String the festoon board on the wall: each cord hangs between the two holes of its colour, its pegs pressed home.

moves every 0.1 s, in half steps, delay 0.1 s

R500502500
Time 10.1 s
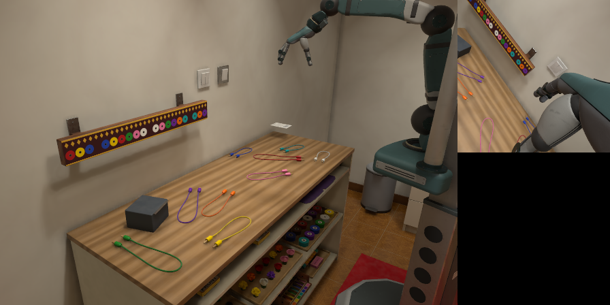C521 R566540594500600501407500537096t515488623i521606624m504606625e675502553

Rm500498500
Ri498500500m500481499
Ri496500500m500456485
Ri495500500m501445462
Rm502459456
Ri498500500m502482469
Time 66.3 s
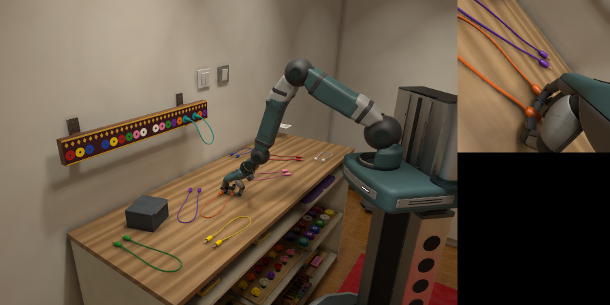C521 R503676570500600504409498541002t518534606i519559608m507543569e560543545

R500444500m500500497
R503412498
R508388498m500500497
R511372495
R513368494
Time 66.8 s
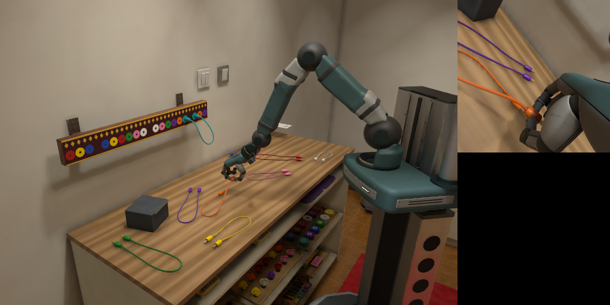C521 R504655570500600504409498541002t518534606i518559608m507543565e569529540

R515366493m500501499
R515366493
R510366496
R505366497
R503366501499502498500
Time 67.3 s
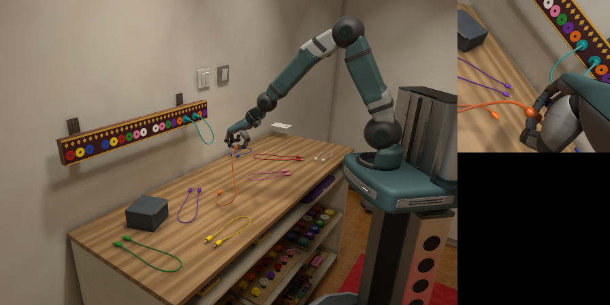C521 R508619568500600504409498541002t518534606i518559608m507544563e592510529

R500366507
R501374528499506498500
R502382548500510500500
R503392562500512500500
R505402562500512500500
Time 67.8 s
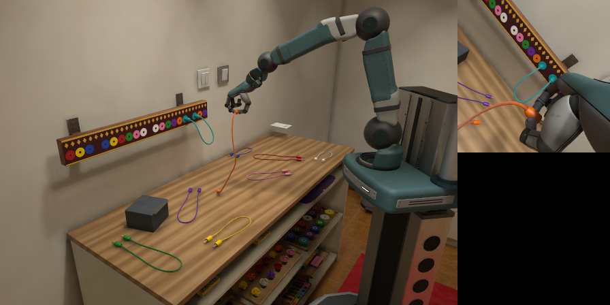C521 R508584575500600504411498546002t518534606i518559608m507544563e608504522

R503416543
R504432521
R502462508
R502488503500500500500
hold
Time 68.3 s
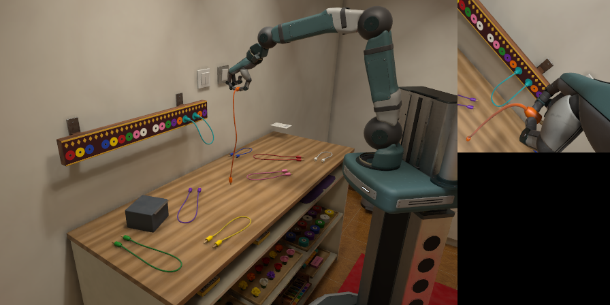C521 R509566582500600504413498550002t518534606i518559608m507544563e609504522

hold
R500504500
hold
hold
R500504500
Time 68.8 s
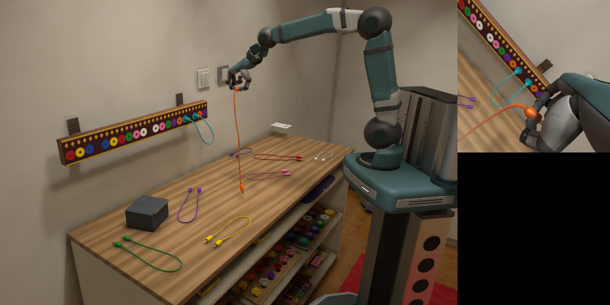C521 R509567583501600504413499550002t518534606i518559608m507544563e609504522

hold
hold
hold
hold
hold
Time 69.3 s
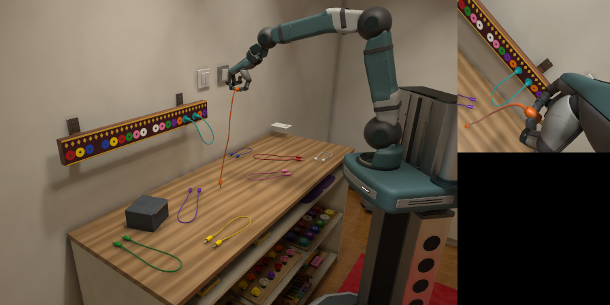C521 R509567583501600504413499550002t518534606i518559608m507544563e609504522

R517518508500504500500
R540534520500510500500
R569540533500514500500
R593538544500520500500
R609532551500524500500
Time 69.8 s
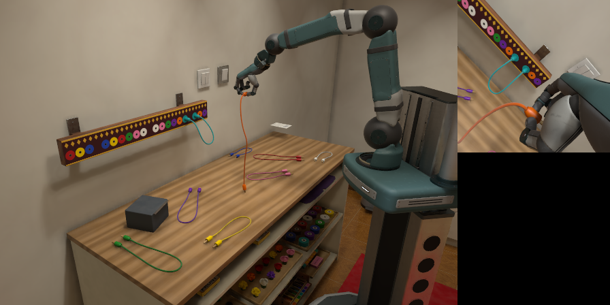C521 R519573587501600504418498557002t518534606i518559608m507544563e613503521

R616528555500526500500
R615536556500528500500
R611554554499526498500
R597576551501524497500
R586596544501520497500
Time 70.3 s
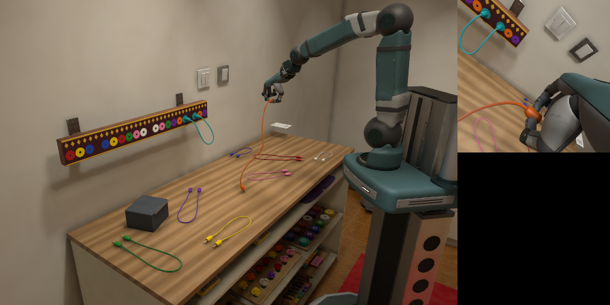C521 R548584600501600503434498575002t518534606i518559608m507544563e622502516

R578610534502518499500
R570614525500518500500
R564618520500516500500
R560622517502514499500
R552624512502512499500
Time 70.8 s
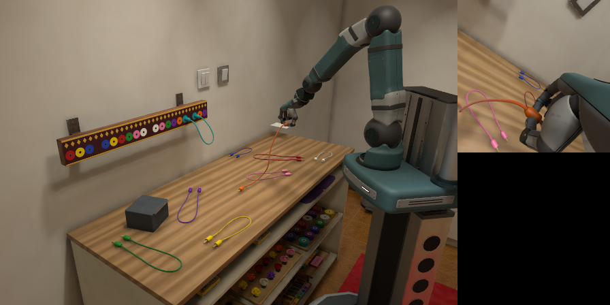C521 R566613607502600503446499584002t518534606i518559608m507544563e617503525

R546626507500510500500
R544626506500510500500
R544628506500510500500
R543628504500510500500
R540626504502508499500
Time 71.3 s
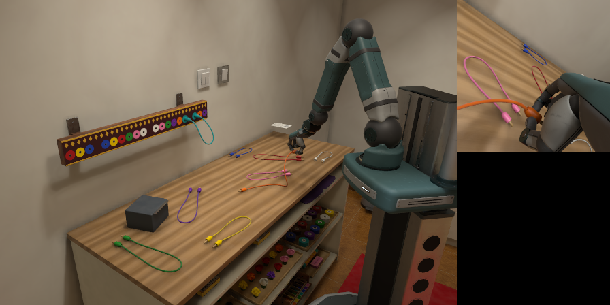C521 R577647609502600502455499589002t518534606i518559608m507544563e608513549

R534618505502508499500
R529606506500508500500
R522582505
R515558505502502499500
R507530503
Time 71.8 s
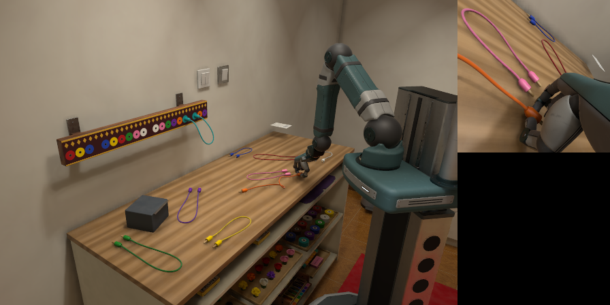C521 R585674610503600502461499592002t518534606i518559608m507544563e602533574

R503510501
hold
hold
R500502500
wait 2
R500500500
hold
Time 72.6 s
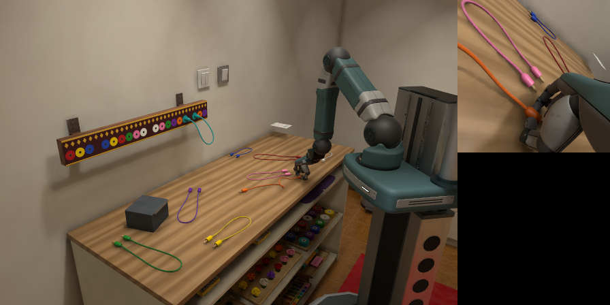C521 R585676611503600503461498592002t518534606i518559608m507544563e601537576

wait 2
Rt501504498i501495497
Rt501500500i500499500
Rt500498500i500502500
Rt499496500i499504500
Rt498491501i499509499m500499503
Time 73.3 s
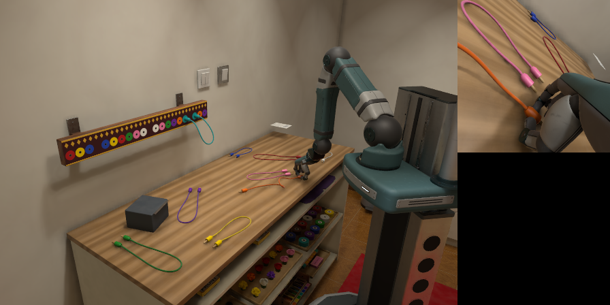C521 R585676611503600503461498592004t519533606i518560609m507544563e601537576

Rt499491501m500500506
Rt499496500m500499507
Ri500501500m500500506
Rm500500505
Rt500501500
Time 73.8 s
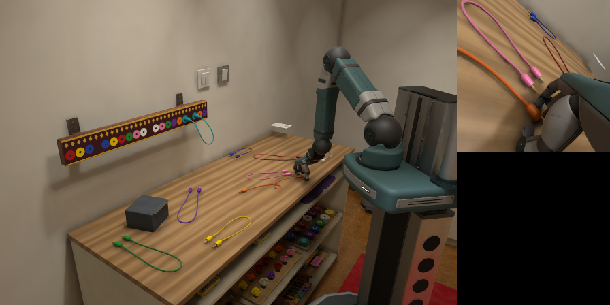C521 R585676611503600503461498592017t517524606i517569608m507543570e601537576

R500500500
R500496500m500500501
R500496500
hold
hold
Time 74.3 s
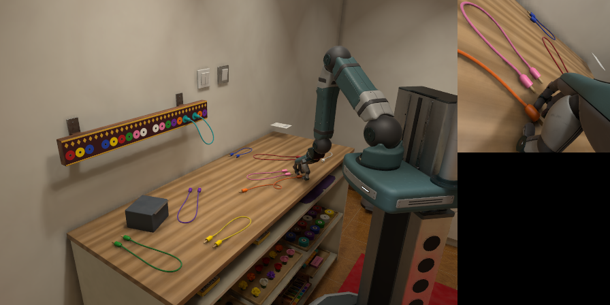C521 R585675611503600503461498592016t517525607i517569608m507544574e602536576

hold
R496474498499502503500
R486448492
R452446475499500510500
R417458457497500518500
R392474447494500525500
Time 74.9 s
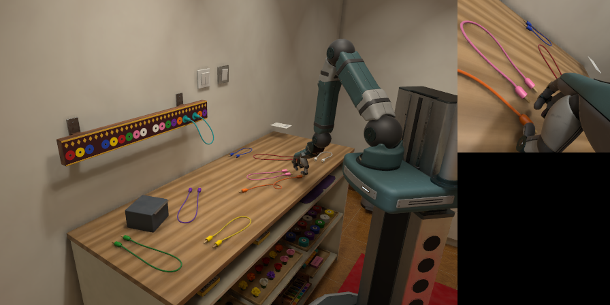C521 R581666608499600502461497592016t517525606i517569608m507544574e601528569

R382486441493500528500
R378492439492500529500
R375498438489500528500
R374500437487500529500
R376504436485500528500
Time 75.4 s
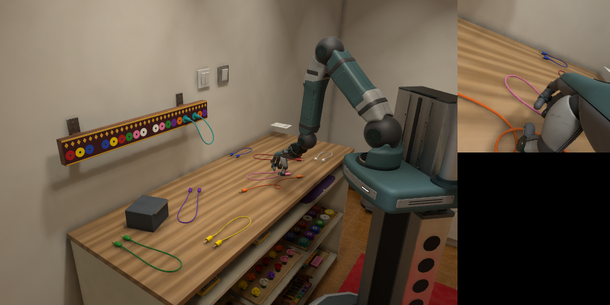C521 R550661593475597496462495592016t517525606i517569608m507544574e587527559

R384518442485500526500
R401532450485502521500
R438546468490502513500
R472550485
R491534494499500503500
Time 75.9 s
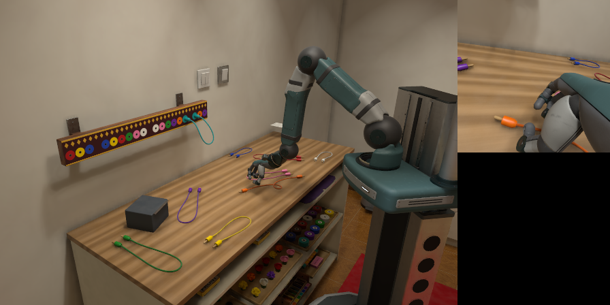C521 R523667580457589484464499593016t517525606i517569608m507544574e571536554

hold
hold
hold
R485502495499498503500t501502500i500499500
R472504489t501506498i501494498m500500499
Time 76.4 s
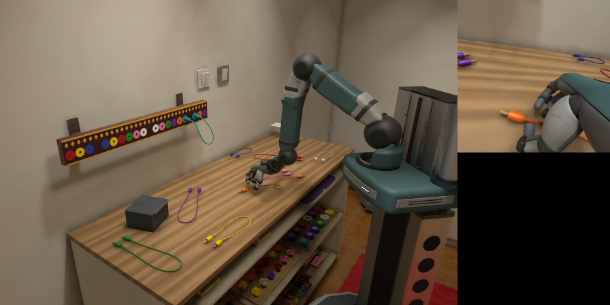C521 R522671579456588484464499593016t517525606i517569608m507544574e569540555

R471510487498498504500t500503500i500497500m499500500
R475516490498498504500t500508497i501492497m500500499
R484524493t500499501i500501501m500500501
R493526497t501504498i501495498m500500499
R500516500501500502500t500496502i499503502m500500501
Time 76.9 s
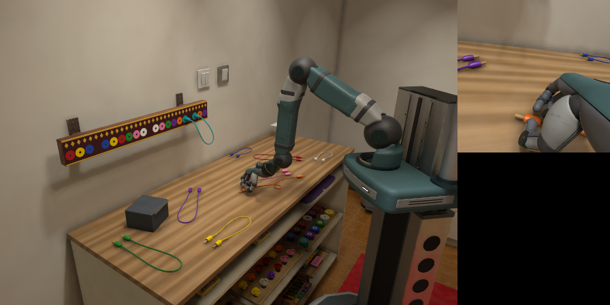C521 R516674577454587482462499592005t517532605i518562606m506543573e565544553

Rt500497501
hold
hold
R500508500t500505500i501495500
R502510499t500505500
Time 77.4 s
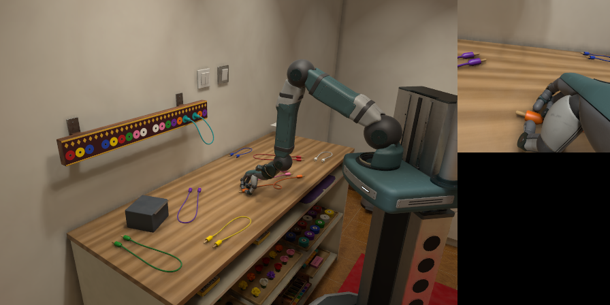C521 R516675577453587482462498592010t518529606i517565608m506543574e564546554

R502508499i501495500
Rt500502500
R500504500t500499499i500498499
Rt500502498i500495497m500500497
Rt500503498
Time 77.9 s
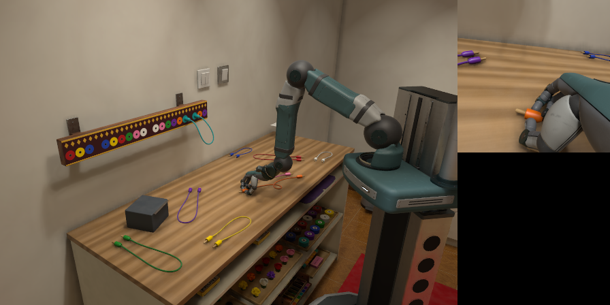C521 R516676577453587482462498592004t518533606i518561608m506543574e563546554

Rm500500497
Rt500502499i500497499m500500497
Rt500501500i500498500m500500497
Rm500500497
hold
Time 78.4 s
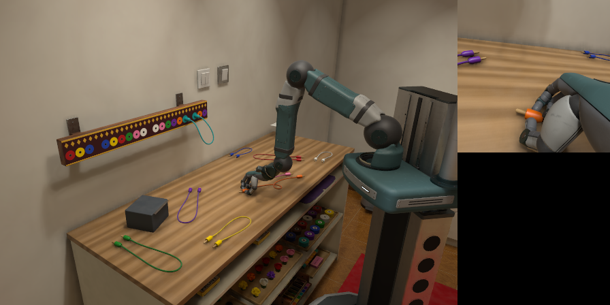C521 R516676577453587482462498592003t518533606i518560607m507544569e563546554

hold
R500476500t500503499i501495498
R500446500497502499500t501507497i502492496
R501416502491508501500t501510495i502489494m500501498
R501396502483516503500
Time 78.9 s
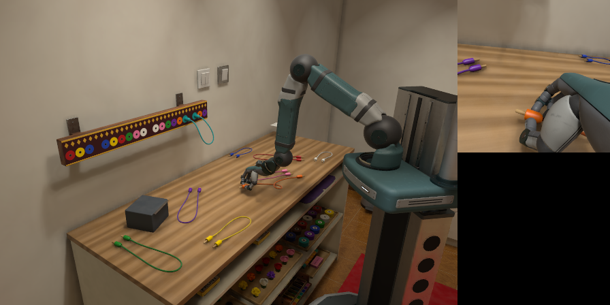C521 R516668577453586481463500593003t518533606i519559607m507544567e566541552

R501382502474526504500t501511494m500500497
R501376502467532504500t501513493i502488494m500501498
R500372500464536503500t502515492i503486492m500501498
R502372499464538503500t502517491i503484491
R502374499464538503500t502519489i504482489
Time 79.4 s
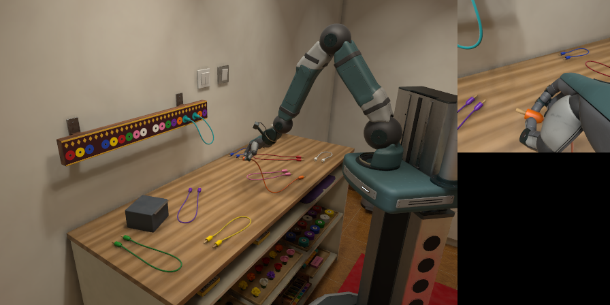C521 R516635577443578473488525596003t518533606i518558607m507545563e586516539

R500372500469536503500t502521487i504480487
R497370499479522501500t503522486i504480486
R492372498490510499500
R482374497493504500500
R467382492491506501500
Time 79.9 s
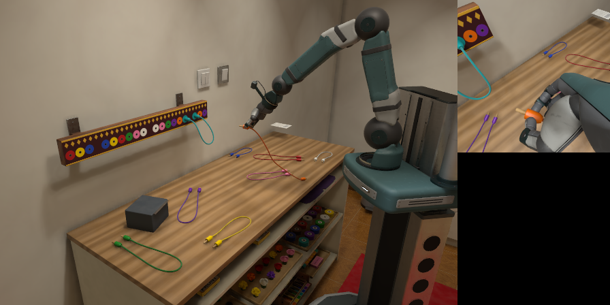C521 R515600577436571472509543590003t518534606i518558608m507545563e608504524

R434410480481514500500
R401442469470522497500
R382458465466528495500
R381458463469530496500
R395450463474528495500
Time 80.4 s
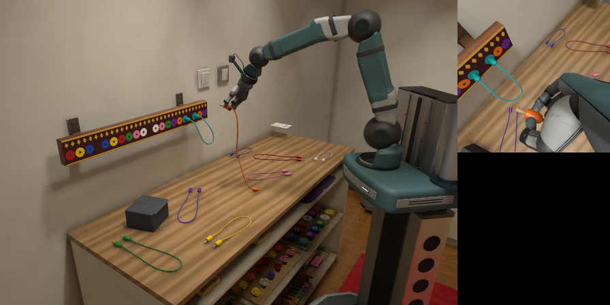C521 R493580571432566469525561575003t518534606i518558608m507545563e603506524

R412444467481524495500
R440440478489514497500
R469444488
R489464493
hold
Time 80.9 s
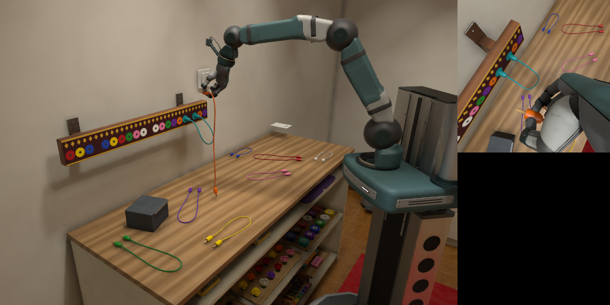C521 R477565565430565470537569562003t518534606i518558608m507545563e588512527

R497502499500500500500
hold
hold
hold
hold
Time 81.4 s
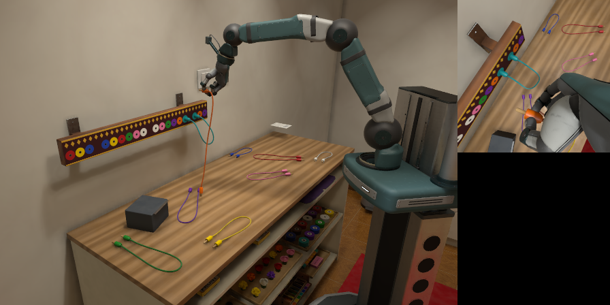C521 R476564565430565470537569562003t518534606i518558608m507545563e587512527

hold
R498520515502500503500t502521487i504481487m500500499
R493538535505498504500t502518489i504483489
R490550560506500501500t501516491i503485491
R486550584504504502500t501514492i503486492
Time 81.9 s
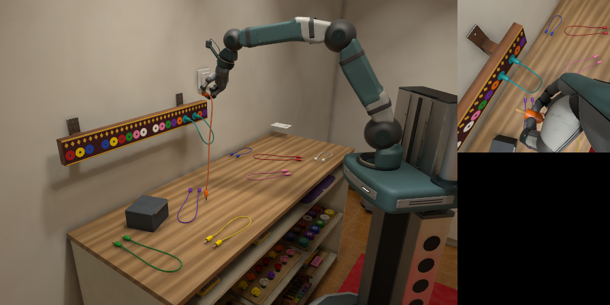C521 R475569570429564471535568564003t518534606i518558608m507545562e586513528

R485550601504510502500t501511494i502490494
R486548607501514502500t500507496i501493496
R498556600500516500500t501508496i502492496
R515564589500514500500t501509495i502491495
R541566571501514502500t501510495i502490495
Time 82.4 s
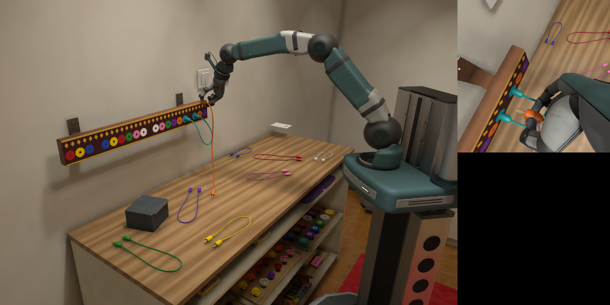C521 R472583596426564479542567561003t518534606i519559608m507545562e577522540

R556566553501514502500t500509495i501491495
R525560536t501510495i502490495
R480554524t500506497i501493497
R461540524t501505497i501494497
R467522523i500495498
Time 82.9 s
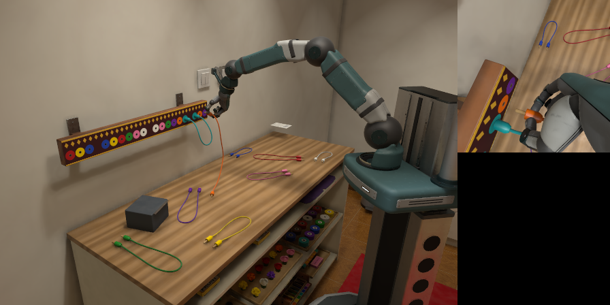C521 R476599607424564485545568558003t518533606i519559608m507545562e576526546

R485506514500500500500
R495502503
Rt500505498
hold
hold
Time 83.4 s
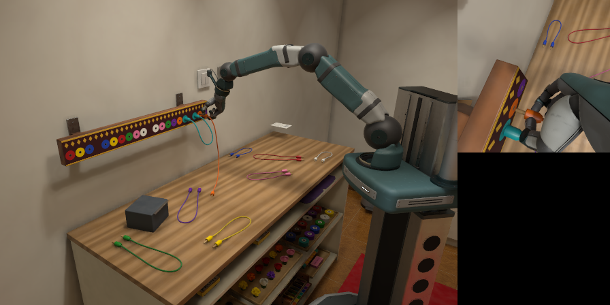C521 R472600609425564485546568558004t518533606i518559608m507545562e572531548

hold
R500502500499502498500
R498502501496504498500t501508496i501492496m500500501
R497504502t501510494i502489494
R495502503t501511494
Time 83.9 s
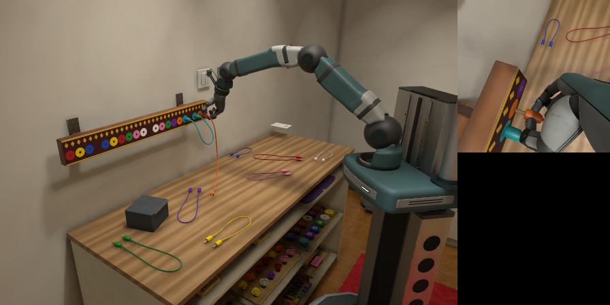C521 R472600610425564485547568556003t518533606i518559608m507545563e571532549

R495502503
R493502504
hold
hold
Rm500500499
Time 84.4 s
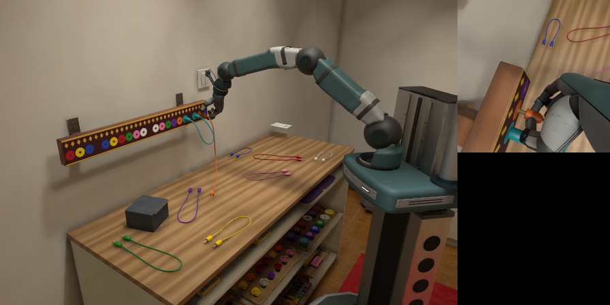C521 R471600610425564485547568556003t518534606i519558608m507545563e570534550

hold
Rt501512494i502488494
Rt501514493i502486493
Rt502516491i503484491
Rt502520488i502480487
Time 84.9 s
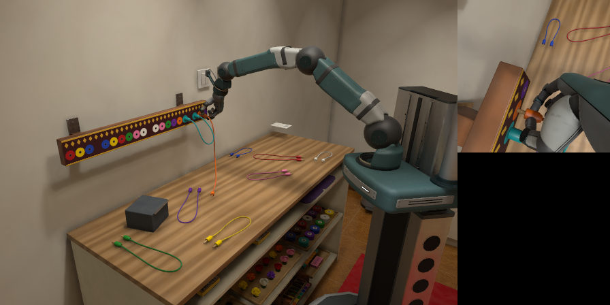C521 R471600610425564485547568556003t518534606i521559609m507545562e570534550

Rt503523485i503477483
R501502502t503521486i505479485
R499500503t502518490i504482489m500500499
R498500504t501514493i503486492
R496500505t501512493i503487492
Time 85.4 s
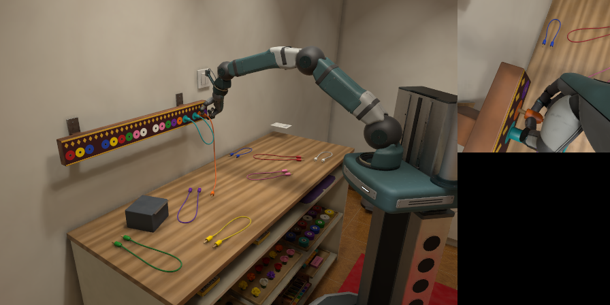C521 R471600611425564485547568556003t518534606i518558609m507545562e570534550

R493500507t502514492i503485491
R491500508t503517490i504483489m500500501
R487502510t503520488i505481487
R486502511t504522486i505478484
R486502508t504524484i506477482
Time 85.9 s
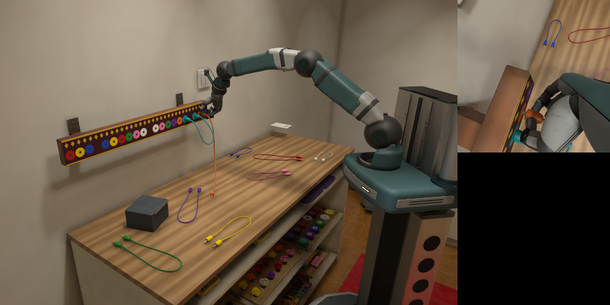C521 R469600612425565485547568556003t517534606i518559609m507545562e569536551

R485500509t505525483i506475481
hold
R487500510t505525483
hold
R488500507
